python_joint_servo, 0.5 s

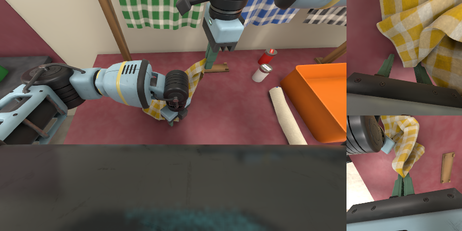R joints 137 29 -94 101 108 -93 -24, 477 -104 1039, 0 0 -100, 99 11 0, 3. L joints 103 13 -92 106 -105 88 -42, 399 -10 814, 0 -1 -100, 71 -70 0, 49. Torso joints 393. Base. Head 0 63. Camera 182 0 1276, 45 0 -89, 0 -100 0
right.servo_j([2.398, 0.504, -1.633, 1.764, 1.883, -1.617, -0.421])
right.gripper.move(0.003)
left.servo_j([1.801, 0.232, -1.612, 1.844, -1.836, 1.535, -0.731])
left.gripper.move(0.049)
torso.move(0.393)
base.move(0.000, 0.000, 0.000)
head.move(0.001, 1.101)

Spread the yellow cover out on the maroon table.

right.servo_j([2.397, 0.504, -1.633, 1.762, 1.883, -1.617, -0.421])
left.servo_j([1.796, 0.231, -1.616, 1.839, -1.842, 1.531, -0.732])
left.gripper.move(0.039)
